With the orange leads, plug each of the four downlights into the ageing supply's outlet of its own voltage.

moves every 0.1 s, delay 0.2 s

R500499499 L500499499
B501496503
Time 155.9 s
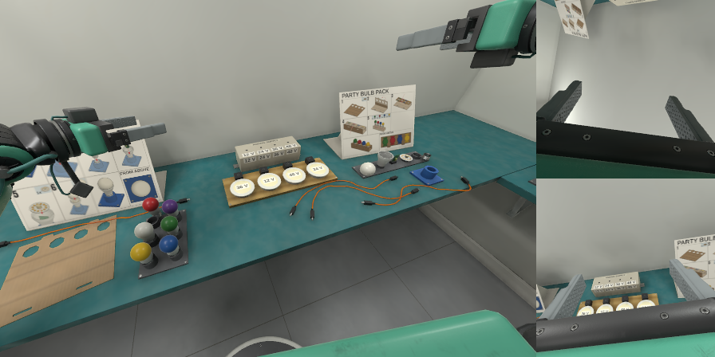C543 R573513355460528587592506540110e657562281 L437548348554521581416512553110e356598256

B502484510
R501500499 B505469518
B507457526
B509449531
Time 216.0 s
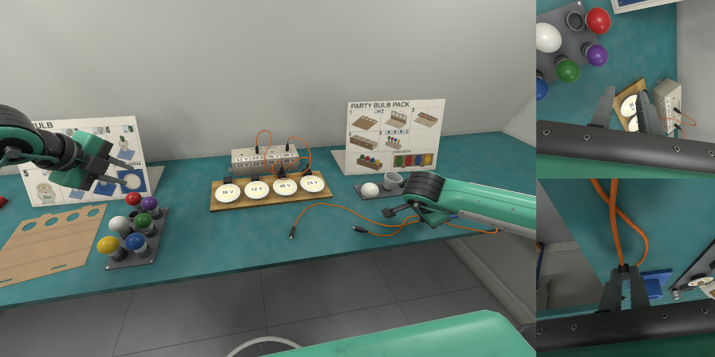C543 R628624340557580517475497597011e662561267 L413581342516584553531445578028e345566248

R446487515513509517500
R439492517513510519500e491504531
R437493517513510521500
R436492517513510522500
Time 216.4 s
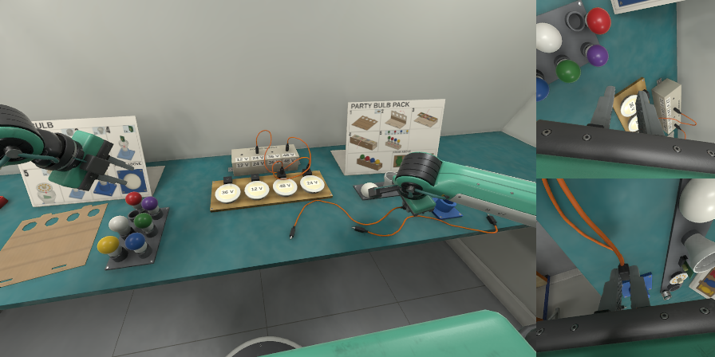C543 R607617346540588525490477597011e659562277 L413581342516584553531445578028e345566248

R436493517511511523500
R436492517510511523500
R437492518510511523500
R436492517509510524500e480509530
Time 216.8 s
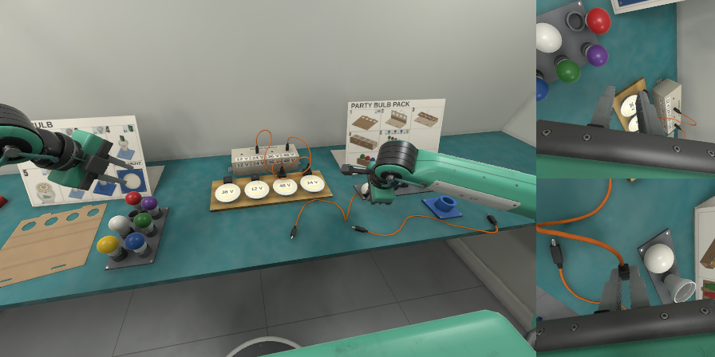C543 R578614355515592536517461591011e652565291 L413581341516584553531445578028e345566248

R436491517508510524500e479508530
R437490517507510524500
R436490518506510526500
R437490518505510526500
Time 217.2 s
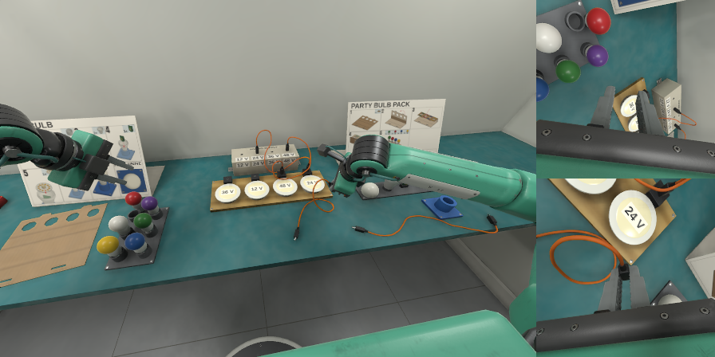C543 R553611362492589546542461582011e645568301 L413581341516584553531445578028e345566248

R437490517504510526500
R437489517503509526500
R439490517503508525500e467523522
R447496514502507522500
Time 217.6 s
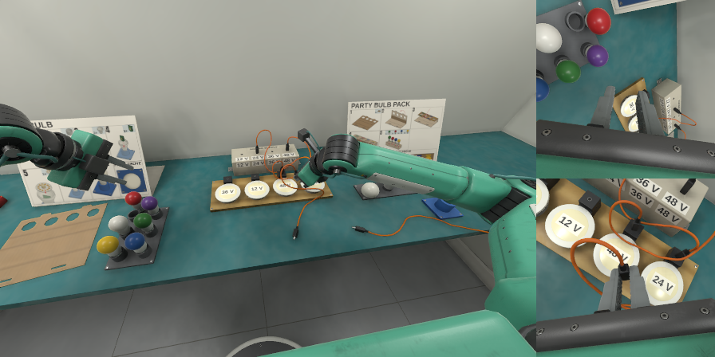C543 R522606370465576555568481571011e629579316 L413581341516584553531445578028e345566248

R457503511501505518500
R475512507501503512500
R490518503
R498514500501500502500
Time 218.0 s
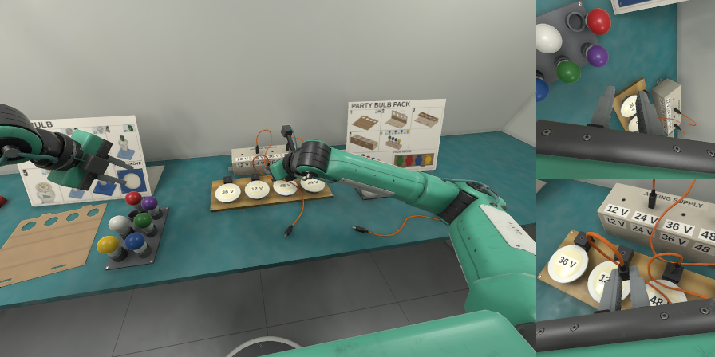C543 R503608376451564559576499564011e618589320 L413581341516584553531445578028e345566247

R501507500
hold
hold
hold
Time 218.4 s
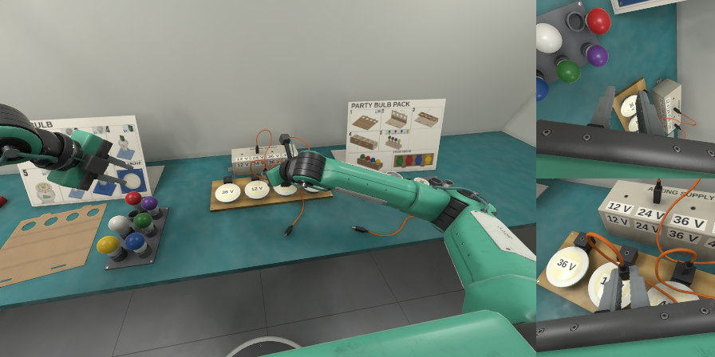C543 R502612376450562560576500564011e618592319 L413581341516584553531445578028e345566248

hold
hold
R502499499
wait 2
R501499499
hold
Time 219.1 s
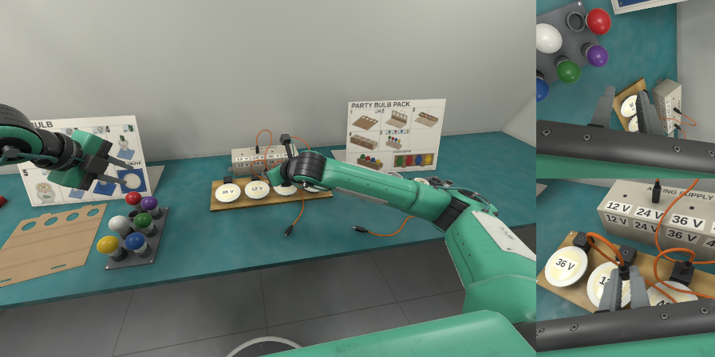C543 R502612376450562560576500564011e618592319 L413581341516584553531445578028e345566248

hold
R498500502
R495501505
R491503511
R486505517
R484507519e480501511
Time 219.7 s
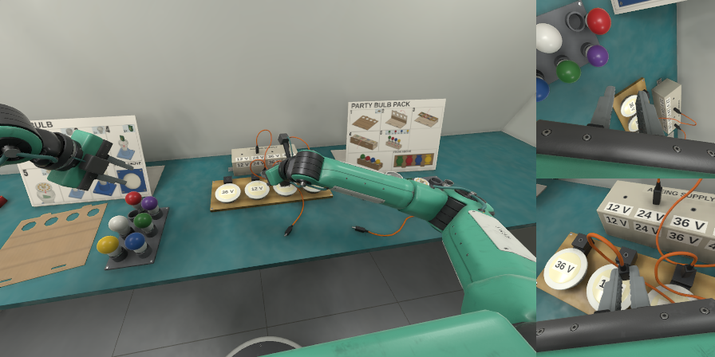C543 R501612378450563560576500564011e617592320 L413581341516584553531445578028e345566248

R484507518
R488508514
R492510510
R497511505
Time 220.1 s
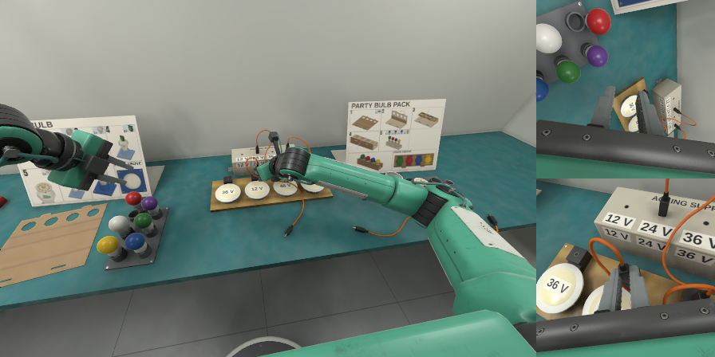C543 R493617387450563560576500564011e608594325 L413581341516584553531445578028e345566247

R499511500
R501510499
R501510499
R502512499
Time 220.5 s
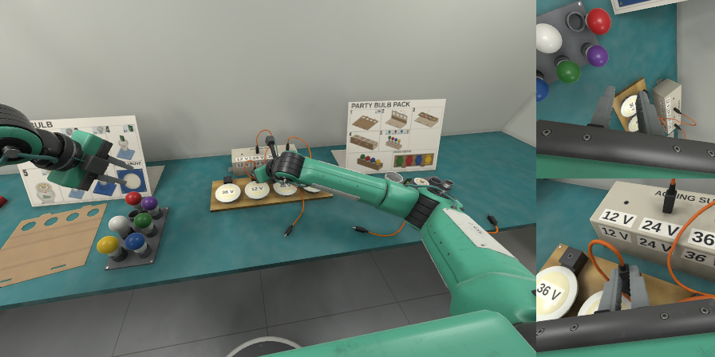C543 R492621388449562560576500565011e606597324 L413581341516584553531445578028e345566248

R502515499
R502515499
R502514499
R502513499
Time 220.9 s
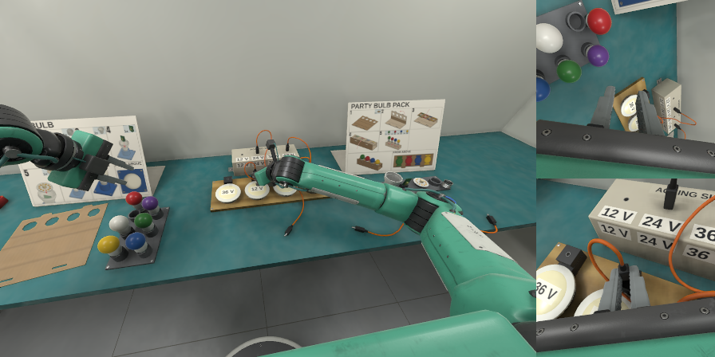C543 R492624389449560561576500565011e607599324 L413581342516583553531445578028e345566248

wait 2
R502509499
R502506499
R501503499
R501500499
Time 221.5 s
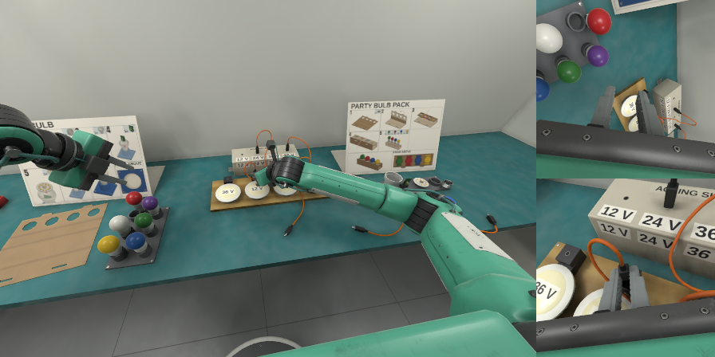C543 R492623389449561561576500565011e607599324 L413581342516584553531445578028e345566248

R501498499
hold
R502497499
hold
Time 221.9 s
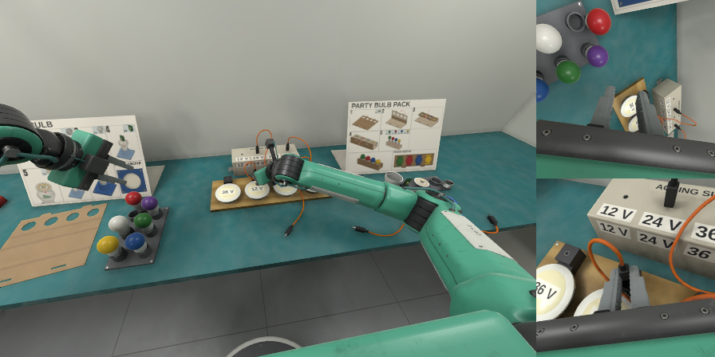C543 R492623388450562560576500565011e606598324 L413581341516584553531445578028e345566248

hold
R501499499
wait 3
R501499499500500500517
hold
hold
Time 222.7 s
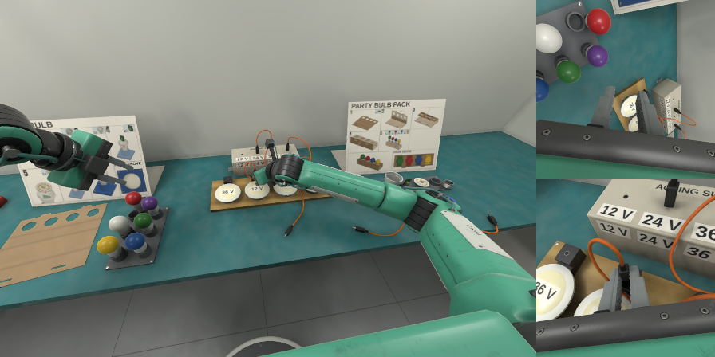C543 R492623388450563560576500565026e606598324 L413581341516584553531445578028e345566247

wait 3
R501498499
R502497498
R504492496
R508485491
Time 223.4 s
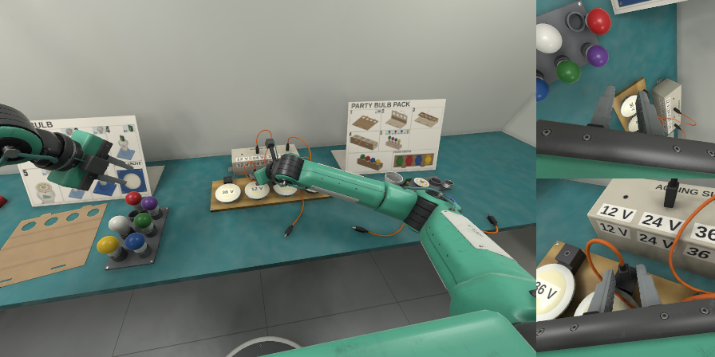C543 R492623388450563560576500565028e606598324 L413581341516584553531445578028e345566247

R513478486
R516473481500499499500
R517475478499495495500
R516485477498489490500
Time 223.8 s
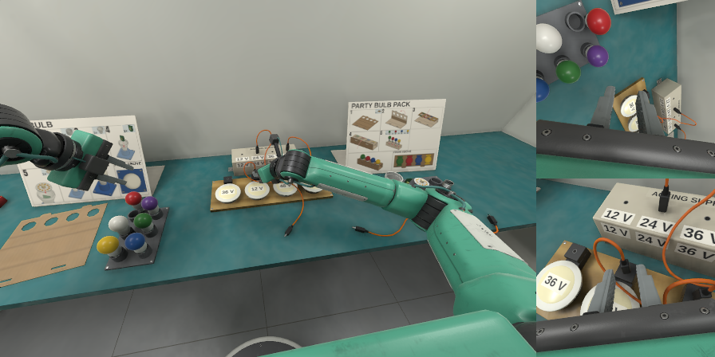C543 R496616384450563560576500565028e610595323 L413581341516584553531445578028e345566247

R515495476497482486500
R515502474496475483500
R515506473495470482500
R514508473495468484500
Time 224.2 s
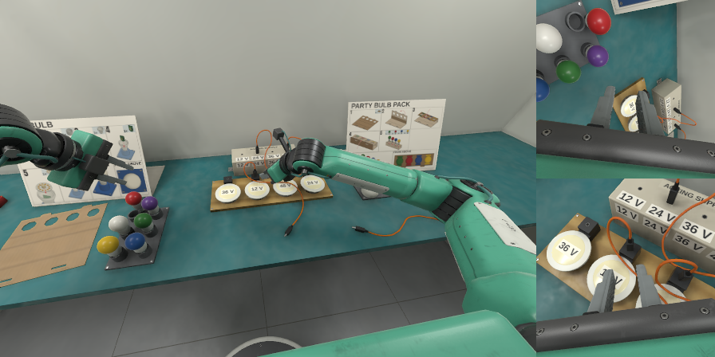C543 R503611372450575544556489582028e619584322 L413581341516584553531445578028e345566248

R515508473495467486500
R515507473494467489500
R515506473494466492500
R515506473494466495500
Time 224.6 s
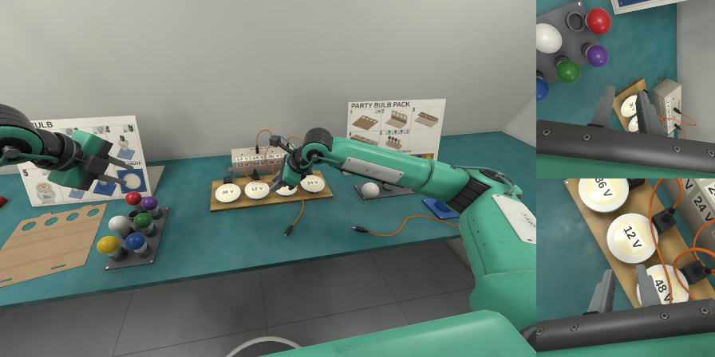C543 R510614361453587513507490599028e622578322 L413581341516584553531445578028e345566248

R516506473493465498500
R516505473493465501500
R515504473493466503500
R514505474492467506500e498506500
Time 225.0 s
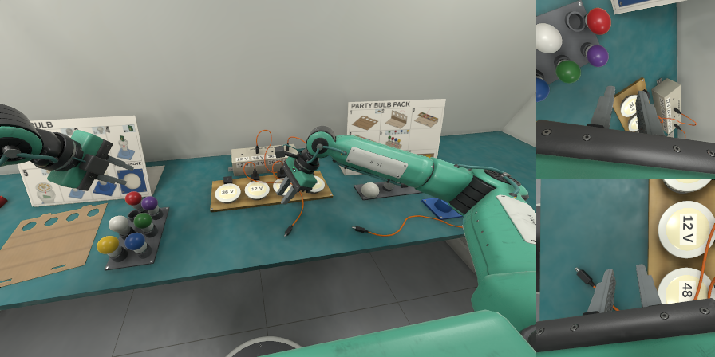C543 R516617349458588480456499590028e623578321 L413581341516584553531445578028e345566248

R514506475492469508500
R512508481494476507500
R508508487496485505500
R504506493497493503500
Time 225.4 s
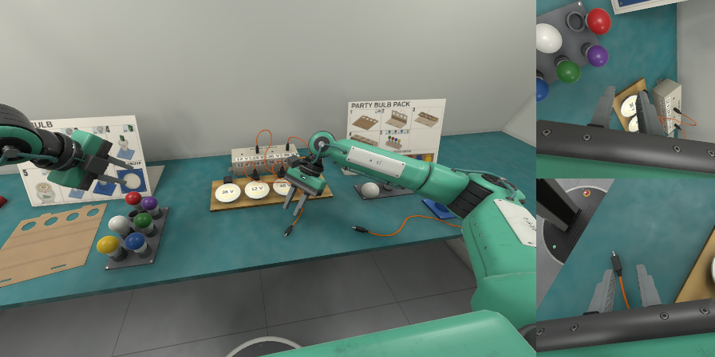C543 R522620339464581453422501562028e623582320 L413581341516584553531445578028e345566248

R501503497499497501500
R500501499
hold
hold
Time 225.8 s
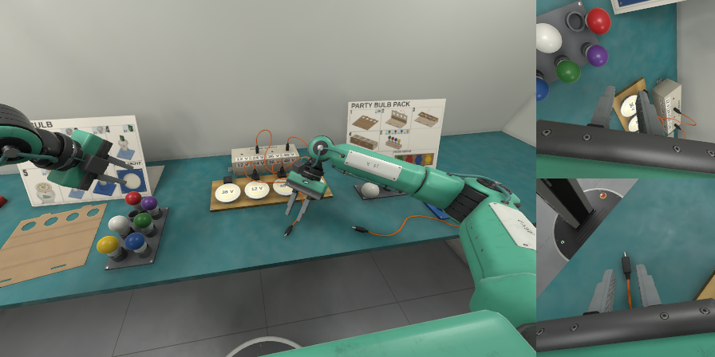C543 R523622337465579449417500556028e622583319 L413581341516584553531445578028e345566248

R500501498
R499504497
R497511494499501501500
R496517491498501502500
R495520490498501502500
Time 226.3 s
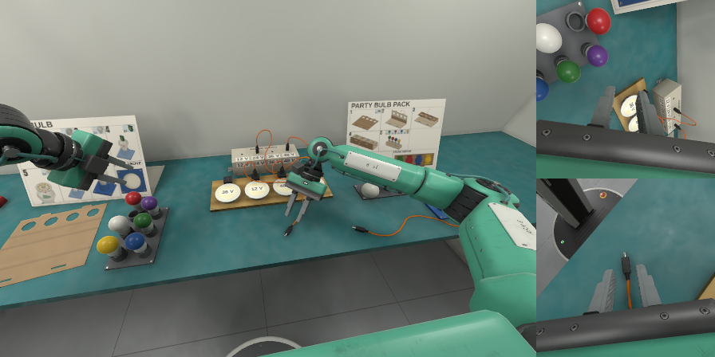C543 R522623337465578449418500557028e622585319 L413581341516584553531445578028e345566248

R495519490498501501500
R496514492
R498507496
hold
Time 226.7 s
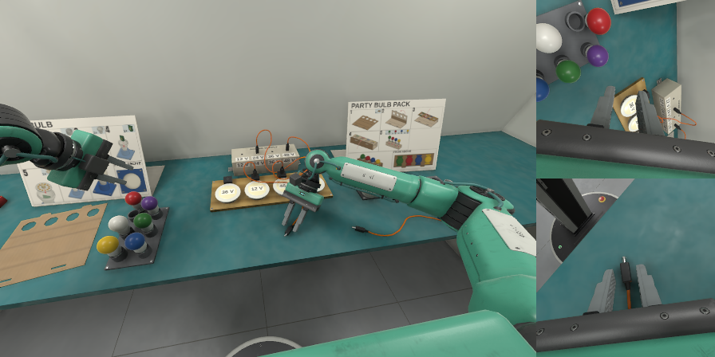C543 R520632333463576447418500558028e622589318 L413581341516584553531445578028e345566248

hold
hold
R501499499500500501472
hold
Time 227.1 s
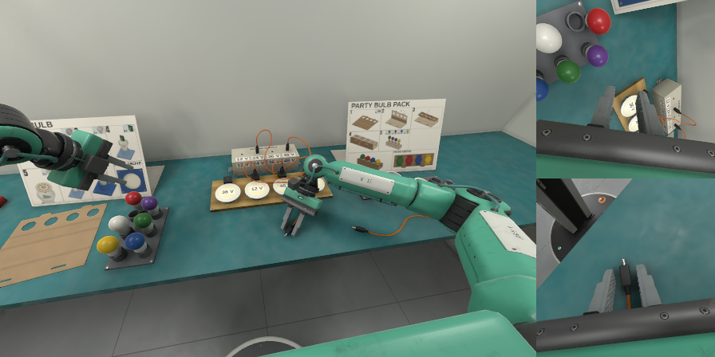C543 R520633332463576447418500558028e622590317 L413581341516584553531445578028e345566248

R500499499500500500500
hold
hold
R501500499
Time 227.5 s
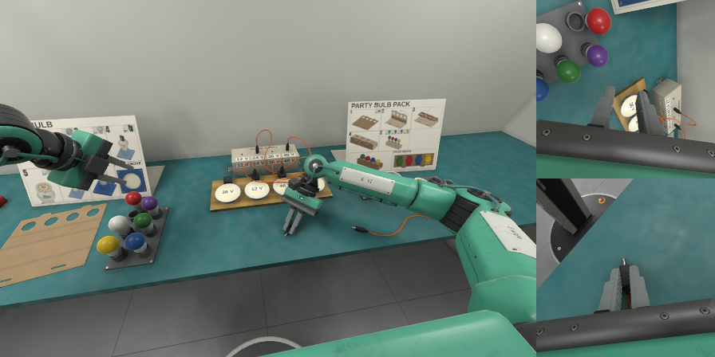C543 R520633332462576447418500558011e622590317 L413581341516584553531445578028e345566248

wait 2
R501498499
R501494499
R500484500
R499474501502500500500
R495469510507499500500
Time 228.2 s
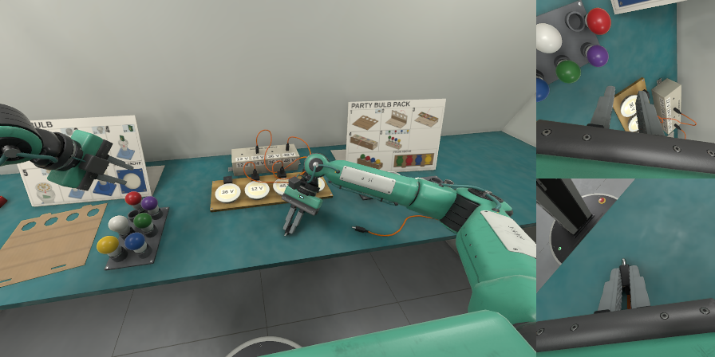C543 R520630332462576447418500558011e622589318 L413581341516584553531445578028e345566248

R489470521513497499500
R480476536522495497500e476478523
R473481549530494496500e469475526
R469483556534492495500e463476526
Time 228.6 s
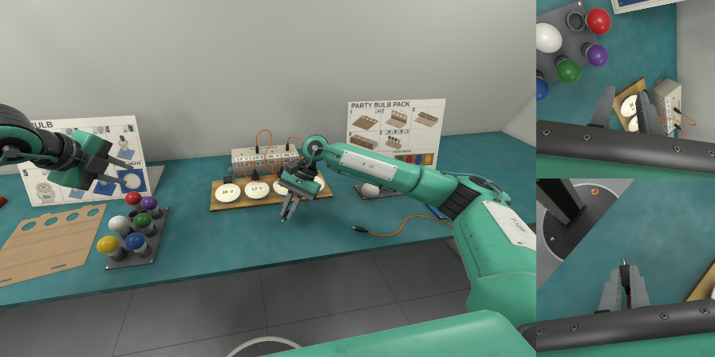C543 R514618342466586462416490553011e617581324 L413581341516584553531445578028e345566248

R469484557535491494500e462477523
R469484558535491493500e460476521
R469482559535491492500
R469481559535492490500
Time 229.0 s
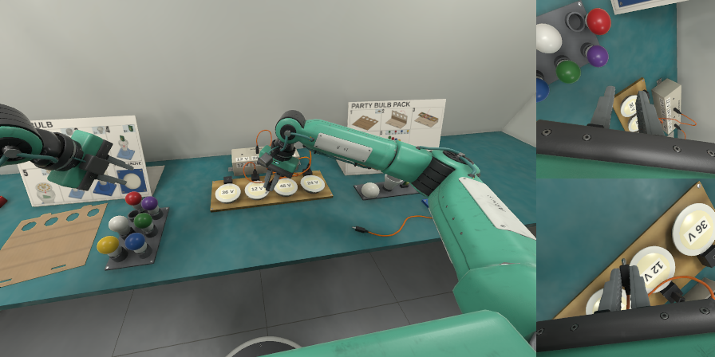C543 R501611367477597505408477532011e601570334 L413581341516584553531445578028e345566247

R470480558534492488500
R469479559534492487500
R470480557534492486500
R474487548529494487500
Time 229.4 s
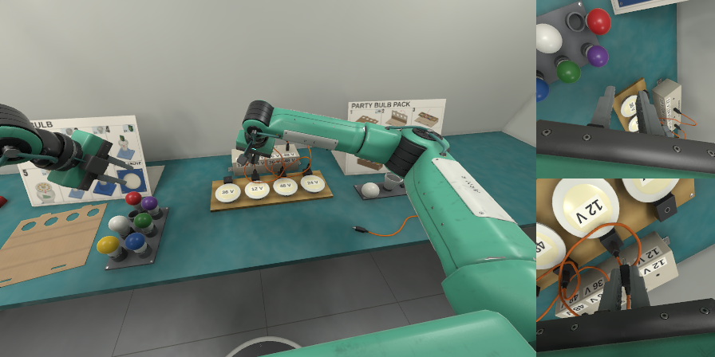C543 R489604390488588545402481512011e587563339 L413581341516584553531445578028e345566247

R479495539523496489500
R488507524515497492500
R496515510507498496500
R500514503503499499500
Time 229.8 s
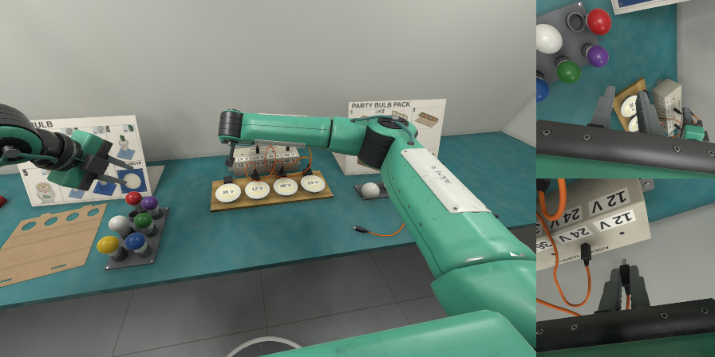C543 R478600411499565576400499499011e568557341 L413581341516584553531445578028e346566247

R501506500
R501502499
hold
hold
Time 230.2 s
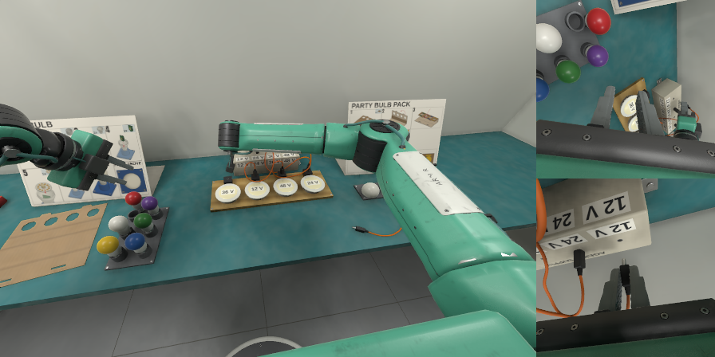C543 R477604412498563578400500498011e567559341 L413581341516584553531445578028e345566247

hold
R502502499
R502505500
R502510500
R502514500
